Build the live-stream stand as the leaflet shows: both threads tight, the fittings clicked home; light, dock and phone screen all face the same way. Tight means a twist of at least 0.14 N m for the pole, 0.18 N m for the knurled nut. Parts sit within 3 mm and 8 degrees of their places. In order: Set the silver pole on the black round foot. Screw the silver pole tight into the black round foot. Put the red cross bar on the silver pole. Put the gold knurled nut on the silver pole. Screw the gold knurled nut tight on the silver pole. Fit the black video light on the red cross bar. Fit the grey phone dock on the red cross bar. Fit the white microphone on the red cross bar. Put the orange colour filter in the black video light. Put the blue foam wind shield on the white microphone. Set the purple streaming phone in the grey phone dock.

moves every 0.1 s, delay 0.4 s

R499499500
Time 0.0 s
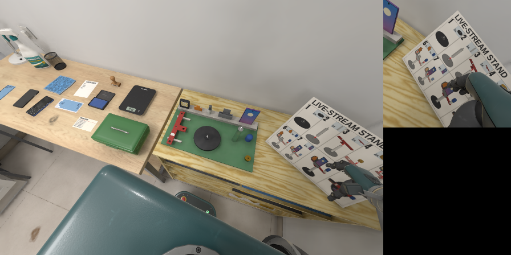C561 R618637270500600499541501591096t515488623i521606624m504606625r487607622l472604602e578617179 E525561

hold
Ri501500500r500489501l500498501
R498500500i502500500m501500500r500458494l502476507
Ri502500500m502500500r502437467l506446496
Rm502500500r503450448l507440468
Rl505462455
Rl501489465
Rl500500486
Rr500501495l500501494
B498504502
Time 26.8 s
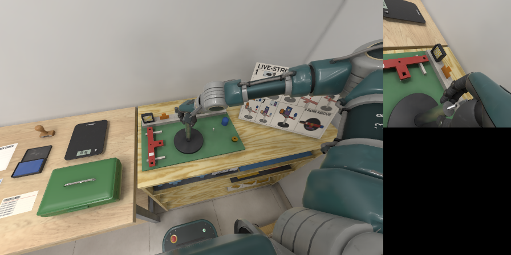C553 R492625346500600498431502573018t515531624i523564625m506564624r490543556l478542551e585544312 E487553

R499500500500558500500
R499500499500558499500e453511517
R499500499499558499500e454501513
R500500499499557499500e452485509
R500500499500551499500e460474504
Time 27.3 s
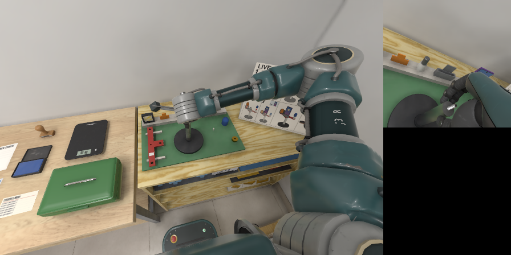C553 R492625346498600499523501597018t515531624i523564625m506564624r490543556l478542551e569551323 E487553

R500500498500530499500
R500499499499511499500
hold
hold
Rt502509498i500497499m500496499
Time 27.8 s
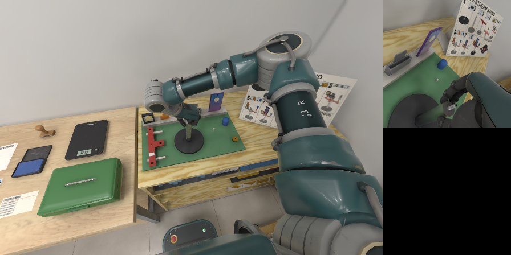C553 R493625346499600501593501536018t515531624i523564625m506564625r490543556l478542551e546547328 E487553

Rt501502500i500499500m500499500
Rt500499500i500501500m500501500
Rt500499500i500502500m500502500
Rt500499500i500503500m500503500
R499500498t500498500i500503500m500503500
Rt500495500i500504500m500504500r500499502l500499501
Rt501494499i500504500m500504500r500497503l500500503
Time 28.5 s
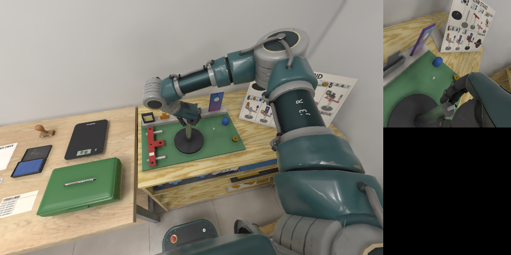C553 R493625346500600500594501533021t514528624i523565625m506564625r490543556l478542551e544546328 E487553

Rt501496500r500498506l501498505
Rr500499504l500499503
R499500499500493500500r500500503l501498504
R499500499500472500500r500500502e511489497
R500499499500453500500r500500502l501499503
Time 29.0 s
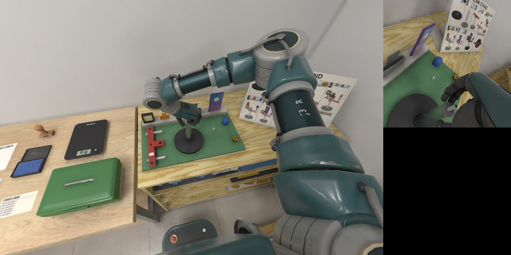C553 R493625346500600499594501533032t515523624i523570625m506570625r490540558l478541553e544546328 E487553

R500499498500445500500r500500502
R500499498500443499500r500500502e539487489
R499499499501443499500r500500502
R499499498500443500500e548493482
R499500498500444500500e554505479
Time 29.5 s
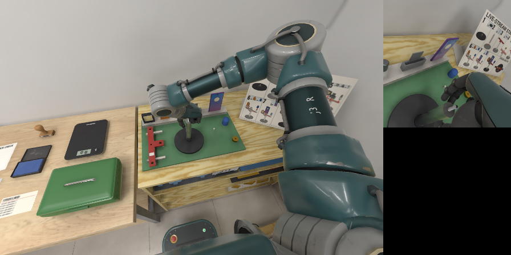C553 R493625346500600499569501572034t515522624i523571625m506571625r490540564l479539558e549542327 E487553

R499500498500446500500
R500500499500450500500
R499499500500453501500
R499499500500461501500
R499499500500470501500e499482495
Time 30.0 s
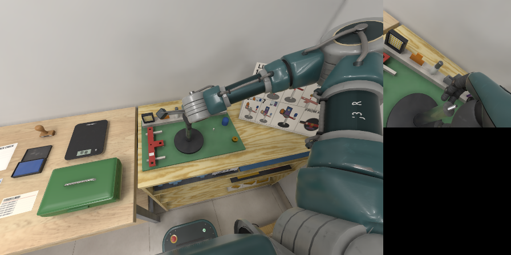C553 R493625346501600499473501596034t515522624i523571625m506571625r490540566l479539559e572539319 E487553

R499499500499477501500
R499499500500479500500e494489500
R499499500501479500500e504508500
R499500499500478500500e514527500
R500500498500474500500e515539501
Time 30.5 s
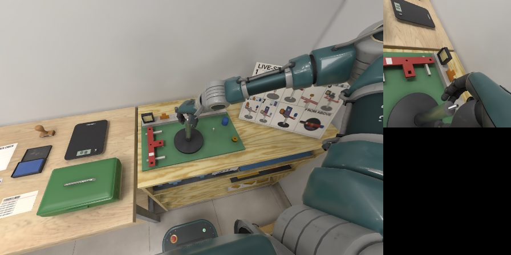C553 R492625346501600500416501554034t515522624i523571625m506571625r490540566l479539559e581535312 E487553

R500500498500471500500
R499499498500469500500
R498499498500464500500
R498500498500456500500
R499500499500450500500e471518519
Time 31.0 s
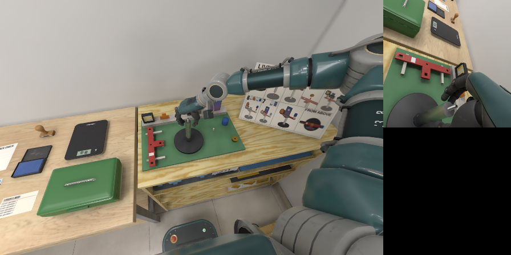C553 R493625346501600500401501515034t515522624i523571625m506571625r490540566l479539559e584541313 E487553

R499500499500446500500
R498499499500443499500e453506522
R499500498500442499500
R499499499500443499500e449501517
R500500499501443498500
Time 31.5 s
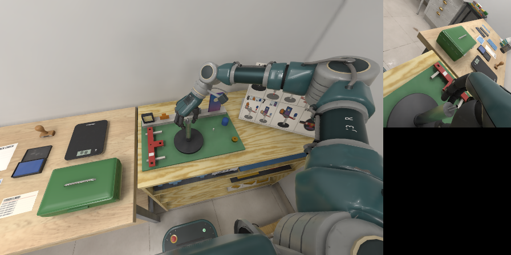C553 R492625346499600500418500442034t515522624i523571625m506571625r490540566l479539559e577555318 E487553

R500499499501443498500e456496509
R500500499501443498500
R500499500501451498500e472494503
R500499500501472498500
R500499500
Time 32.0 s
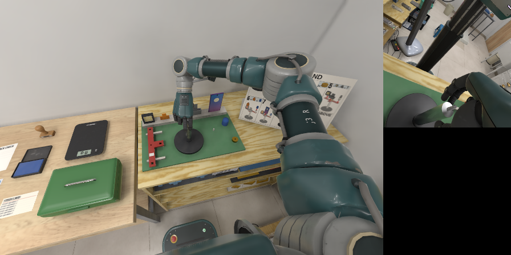C553 R492626345498600499509499400034t515522624i523571625m506571625r490540566l479539559e554557327 E487553

hold
hold
hold
Rt500502500m500499500
Rt500508500i500494500m500494500
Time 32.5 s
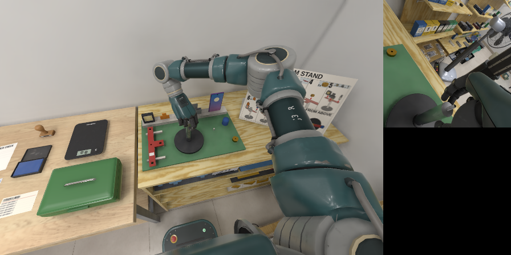C553 R493625346500600499560499420034t515522624i523571625m506571625r490540566l479539559e543554329 E487553

Rt500506500i500495500m500496500
Rt500505499i500498500m500498500
Rt500502500i500498500m500498500
Rt500499500i500496500m500496500
hold
Ri500496500m500496500
